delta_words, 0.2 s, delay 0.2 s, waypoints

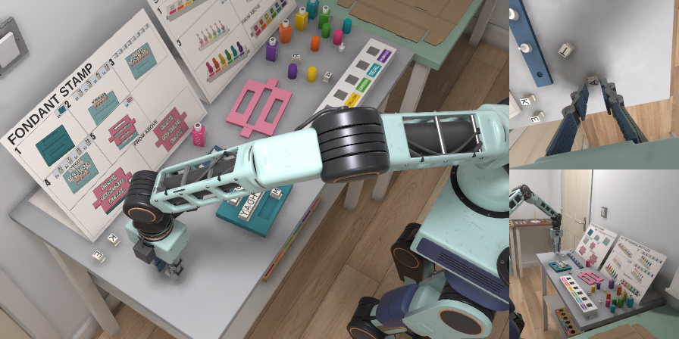R -174 1110 483, -1 100 0, 86 0 -52, 26. Base. Camera 1156, 0 84 54, 100 0 0

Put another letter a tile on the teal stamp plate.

R right 1 down 14 tipaway 0 B499500500
